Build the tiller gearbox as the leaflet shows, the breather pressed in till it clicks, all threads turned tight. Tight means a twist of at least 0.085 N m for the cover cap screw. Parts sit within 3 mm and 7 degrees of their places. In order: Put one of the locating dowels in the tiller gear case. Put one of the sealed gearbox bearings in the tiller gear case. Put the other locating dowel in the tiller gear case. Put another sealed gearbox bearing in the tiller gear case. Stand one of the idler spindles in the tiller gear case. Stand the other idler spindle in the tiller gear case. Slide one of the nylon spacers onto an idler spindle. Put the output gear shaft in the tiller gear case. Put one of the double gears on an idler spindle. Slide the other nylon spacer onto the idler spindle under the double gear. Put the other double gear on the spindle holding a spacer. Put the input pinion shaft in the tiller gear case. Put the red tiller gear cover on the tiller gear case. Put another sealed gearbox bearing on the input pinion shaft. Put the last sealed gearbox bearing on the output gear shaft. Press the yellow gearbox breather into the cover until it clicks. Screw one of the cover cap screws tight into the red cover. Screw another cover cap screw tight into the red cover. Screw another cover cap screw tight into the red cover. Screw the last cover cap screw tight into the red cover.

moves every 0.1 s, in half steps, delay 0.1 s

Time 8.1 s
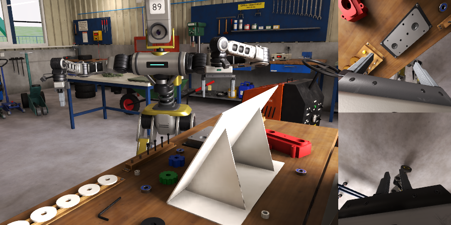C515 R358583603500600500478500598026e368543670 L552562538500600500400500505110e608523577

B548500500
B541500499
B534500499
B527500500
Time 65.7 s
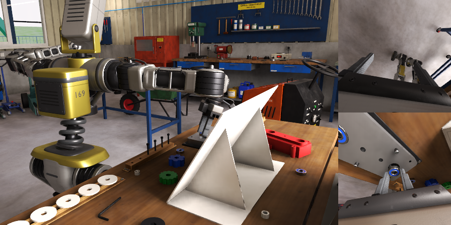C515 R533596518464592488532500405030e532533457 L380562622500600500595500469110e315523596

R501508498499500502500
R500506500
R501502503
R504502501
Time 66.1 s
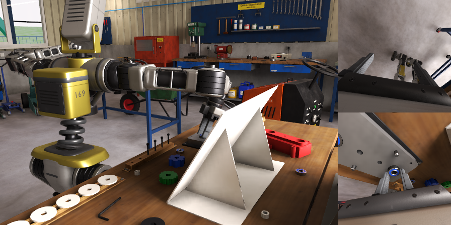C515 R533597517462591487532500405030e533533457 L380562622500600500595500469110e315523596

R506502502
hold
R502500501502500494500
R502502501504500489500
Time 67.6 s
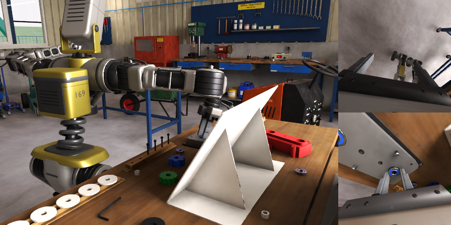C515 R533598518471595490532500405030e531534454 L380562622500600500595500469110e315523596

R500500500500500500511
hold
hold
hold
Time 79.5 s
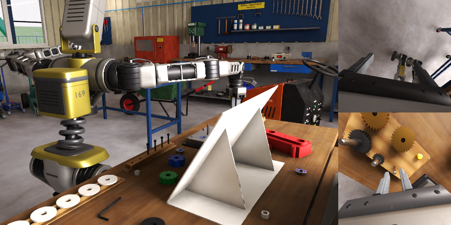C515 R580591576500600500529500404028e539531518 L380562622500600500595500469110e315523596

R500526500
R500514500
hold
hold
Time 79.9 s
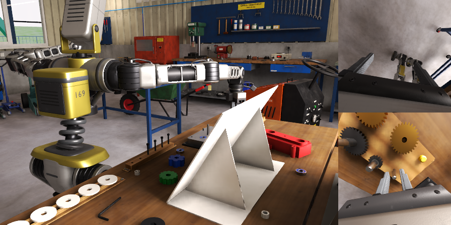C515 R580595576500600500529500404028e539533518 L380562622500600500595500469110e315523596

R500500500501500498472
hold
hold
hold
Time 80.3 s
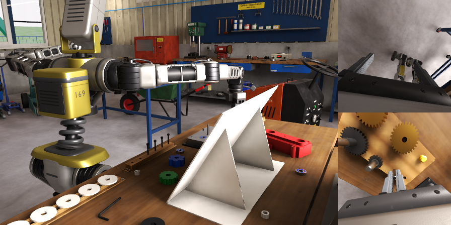C515 R580595577501600500529500404008e539533517 L380562622500600500595500469110e315523596

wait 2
R500478500
R499454497
R491436490
R483434477e510466461
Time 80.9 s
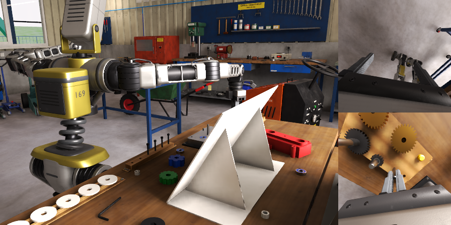C515 R580589576501600500529500404008e540529515 L380562622500600500595500469110e315523596

R463450455e515468429
R445470434
R436486422499500502500
R437490420
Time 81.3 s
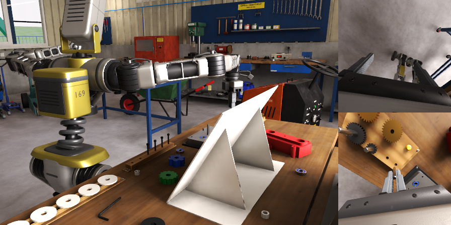C515 R571579565502600500529500404008e542525496 L380562622500600500595500469110e315523596

R435492420
R434492422
R434492422
R438498423
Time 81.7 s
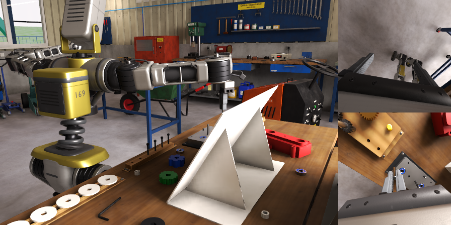C515 R557578548501600500529500404008e540528475 L380562622500600500595500469110e315523596

R449516435
R460536450
R478542471
R491536490
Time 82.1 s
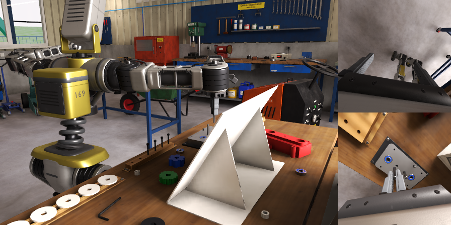C515 R547582535501600500529500404008e536532464 L380562622500600500595500469110e315523596

R498522499
R500512500
hold
hold
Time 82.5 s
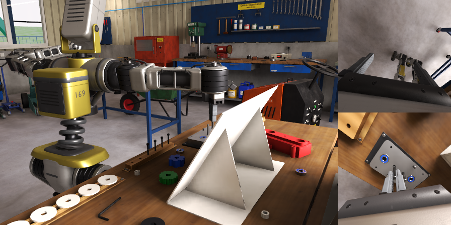C515 R547587535501600500529500404008e536532464 L380562622500600500595500469110e315523596

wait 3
R499506502
R499512502
R499514502
R502512501501498503500
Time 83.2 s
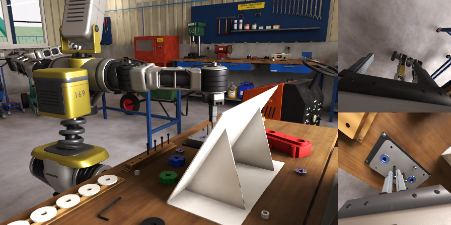C515 R547588535501600500529500404008e536532464 L380562622500600500595500469110e315523596

R502508501502494501500
R500506500500488500500
R500506500500478500500
R500504500500472500500
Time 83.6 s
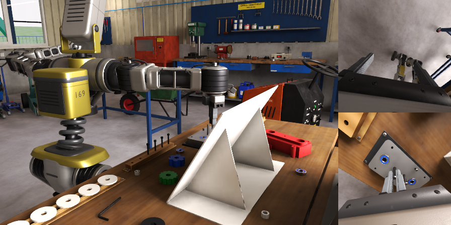C515 R547590535500600500536500407008e536532464 L380562622500600500595500469110e315523596

R500506500500468500500
R500506500500468500500
R500510500500476500500
R500510500500484500500
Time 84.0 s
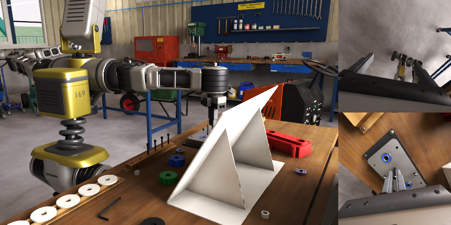C515 R547592535500600500556500417008e536532464 L380562622500600500595500469110e315523596

R500510500500492500500
R500506500
R500504500500500500500
hold
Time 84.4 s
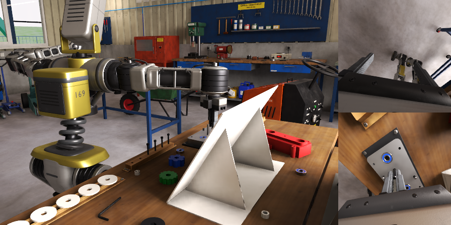C515 R547593535500600500560500420008e536532464 L380562622500600500595500469110e315523596

hold
R500502500500500500514
hold
hold
hold
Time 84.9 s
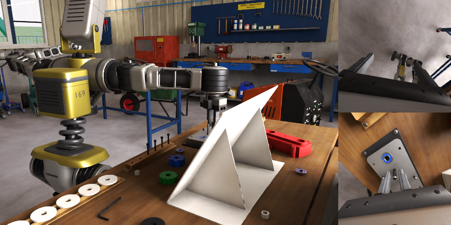C515 R547593535500600500560500420022e536533464 L380562622500600500595500469110e315523596

R500490500
R500472500
R497448490500504500512
R492430476500512500500
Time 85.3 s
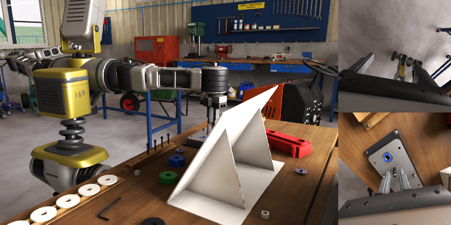C515 R547585534500600500558500419034e536532463 L380562622500600500595500469110e315523596

R488436457500522500500
R485462442500532500500
R480484431499538502500e462522444
R479492429499538502500e458530440
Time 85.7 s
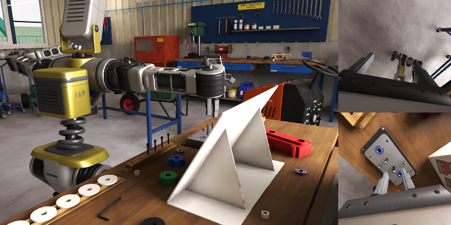C515 R544578523500600500541500409034e530535453 L380562622500600500595500469110e315523596

R480494429500538500500e454528445
R480492429498538499500
R480492431497538501500e449510446
R479494433499536502500e443496446
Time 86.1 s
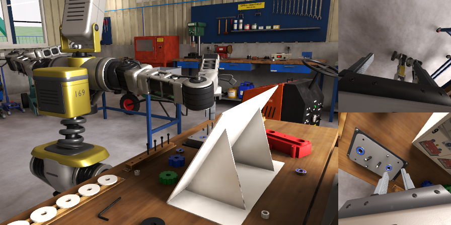C515 R539576508500600500513500401034e519539441 L380562622500600500595500469110e315523596

R484494443500530500500e447486453
R489494458500522500500e460478469
R492498474497514501500e474480478
R496498486e487484489
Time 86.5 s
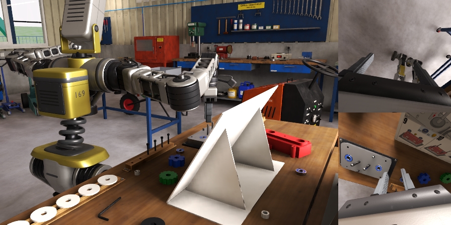C515 R537575498500600500496500400034e510536433 L380562622500600500595500469110e315523596

R499500496500502500500e492488493
R501500498
hold
hold
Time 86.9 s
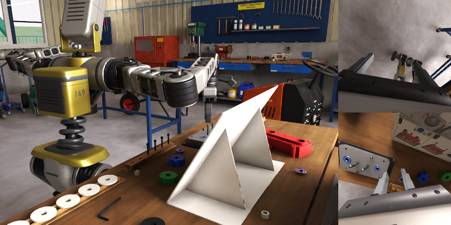C515 R537575497500600500495500400034e509534432 L380562622500600500595500469110e315523596

hold
B497500499
B488500494
B476500488
B464501483
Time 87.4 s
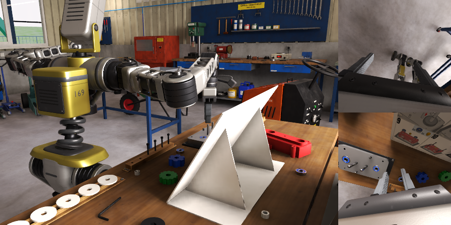C515 R535575494500600500494500400034e505534426 L380562620500600500595500468110e314523593

B454501478
B446501474
L501500498 B439501470
R499500497 B436502469
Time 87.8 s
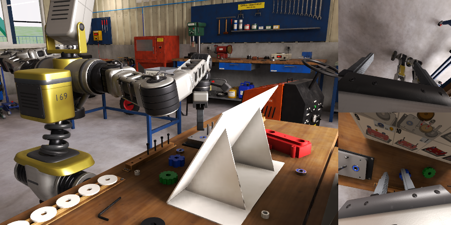C515 R523575467500600500487500401034e487534400 L377562604500600500592500462110e309523581

B435502468
B437502469
B440502471
B447502474
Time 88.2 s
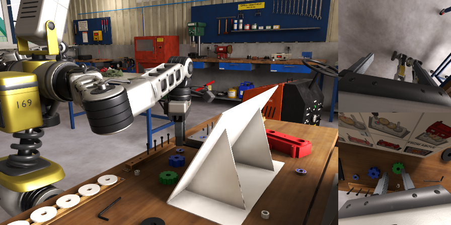C515 R504575433500600500477500403034e462534370 L372562583500600500588500453110e302523567

B455501478
B466500483
R503500503 L501500503 B477500489
B490500495
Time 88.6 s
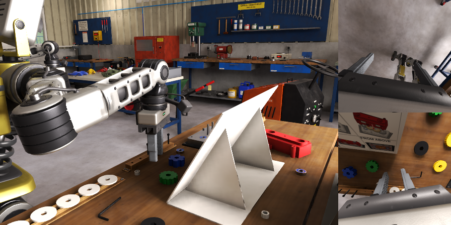C515 R490575412500600500472500404034e447534354 L367562569500600500585500448110e297523560

R501500504
hold
L500500500
R499500497
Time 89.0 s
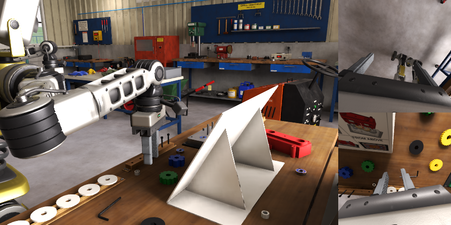C515 R489575411500600500471500404034e447534354 L367562569500600500585500447110e297523560

hold
hold
R499500491501506503500
R498500480503514503500e479488493
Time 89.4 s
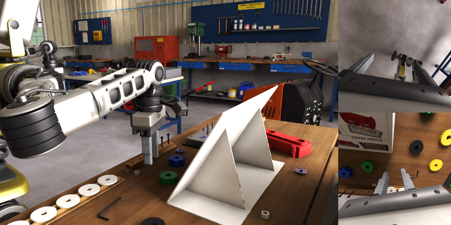C515 R489575411500600500471500404034e446534354 L367562569500600500585500447110e297523559

R499500466504524506500e466480488
R502500454506532506500
R501500449508536507500
R499500449507536509500
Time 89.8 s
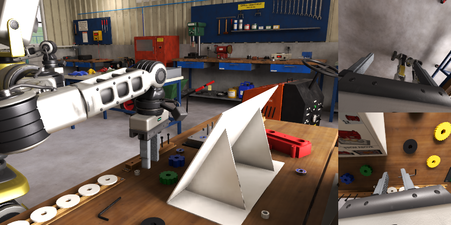C515 R489575403496600504453502412034e438532351 L367562569500600500585500447110e297523559

R499498449507536509500
R500500447507536509500
R502500448507536509500e470506496
R505500451507536509500e478506496
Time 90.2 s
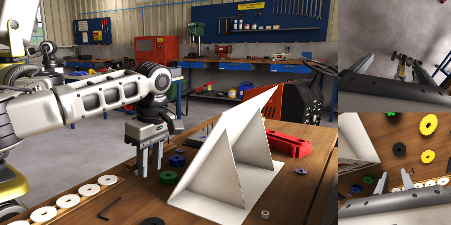C515 R489575392491599512431503428034e431532350 L367562569500600500585500447110e297523559

R510502455508536507500e485506499
R515504457508536507500
R521504459511536506500
R529506461513536505500
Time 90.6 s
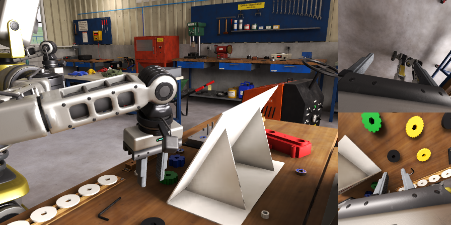C515 R491576382490597522414502449034e428533350 L367562569500600500585500447110e297523559

R535508466513536505500
R540510470514534503500
R548512472515534501500
R553512476517534500500e526520505
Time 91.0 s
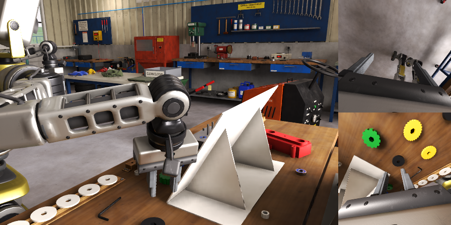C515 R499577375495594534403504474034e432534350 L367562569500600500585500447110e297523560

R559512478517534500500
R559514478517534500500
R557514476517534500500
R559512476517534500500
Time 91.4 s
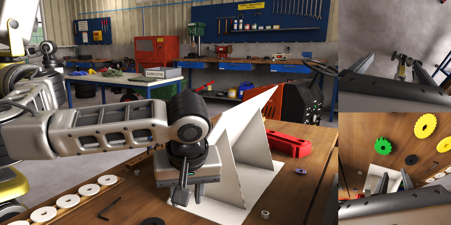C515 R512580370504588546400505500034e439538352 L367562569500600500585500447110e297523559

R561514479517534500500
R562514482517534500500
R565516489516534497500
R570518499516534497500e539520516
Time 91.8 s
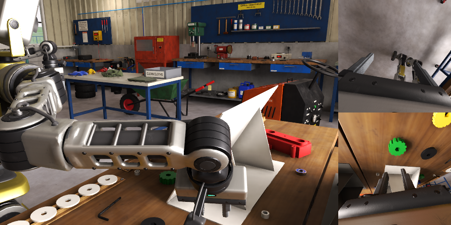C515 R525583365517582555403503526034e447540355 L367562569500600500585500447110e297523559

R575522522515532499500e538524520
R579528547513530498500
R575530569510524495500
R568528584508518494500
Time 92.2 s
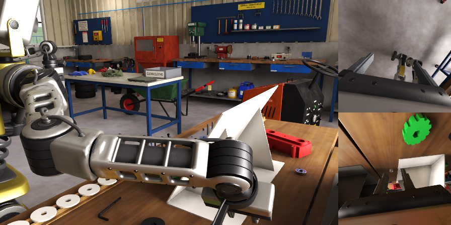C515 R541589372531575558412500547034e455544359 L367562569500600500585500447110e297523559

R562528588506514496500
R556526581505512498500
R543520564503508497500
R531514545503506497500e522504514
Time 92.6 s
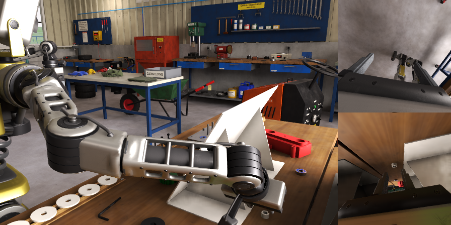C515 R554594389539572558417499556034e462544363 L367562569500600500585500447110e297523559

R517508525e514506509
R509504512500502500500
R502502505
hold
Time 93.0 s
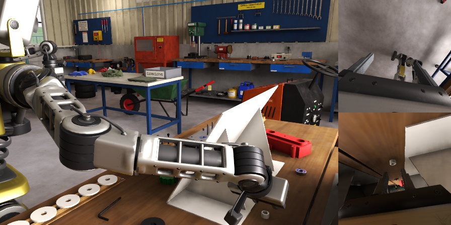C515 R558596394541571558418500558034e464545364 L367562569500600500585500447110e297523559

hold
hold
hold
R500514500
R499528502
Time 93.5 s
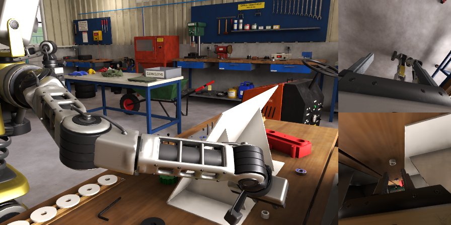C515 R557597394541571558418500558034e464545364 L367562569500600500585500447110e297523559

R499532502
R500530500
R500520500
R500510500
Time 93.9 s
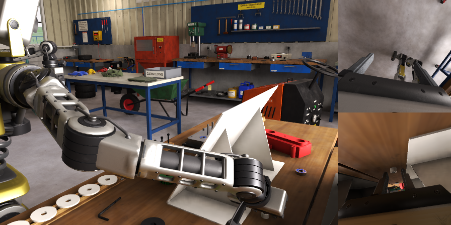C515 R557603395541571558418500558034e465546365 L367562569500600500585500447110e297523559

R500504500
hold
hold
R500500500500500500466
hold
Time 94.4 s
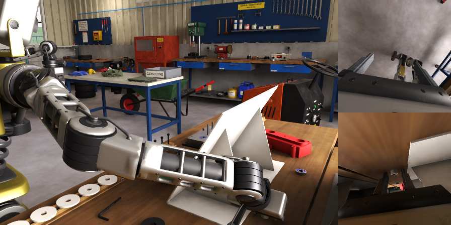C515 R558603395541571558418500558034e465546365 L367562569500600500585500447110e297523559

hold
hold
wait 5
R499500502
hold
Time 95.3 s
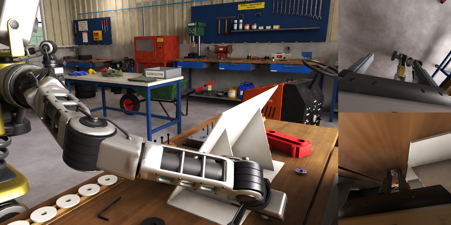C515 R558603395541571558418500558017e465546365 L367562569500600500585500447110e297523559

hold
hold
R499482496500498500500
R491462488500496500500
R473454463500490500500
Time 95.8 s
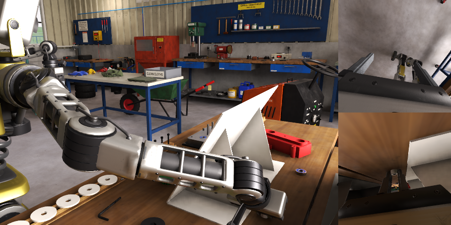C515 R557601394540571558418500557017e464545364 L367562569500600500585500447110e297523559

R451456436500482500500
R440458419500478500500e468506482
R436460416500476500500
R433460419500476500500
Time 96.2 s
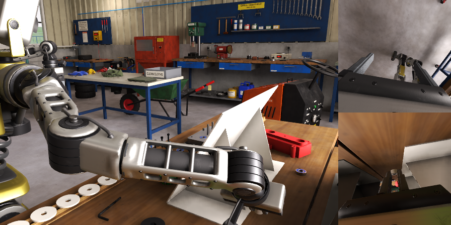C515 R547591380533571562411500546017e458545361 L367562569500600500585500447110e297523559

R429460426500474500500
R415458453500470500500
R402460484502466501500
R396464518502464501500e433504474
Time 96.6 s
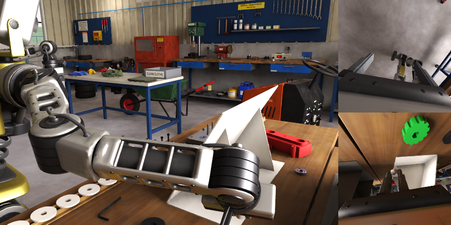C515 R530582367520571568404501528017e450542356 L367562569500600500585500447110e297523559

R397468544502466501500e428510476
R399470557500466500500e428508481
R400472560500466500500e435504485
R402472561501468503500e436490488
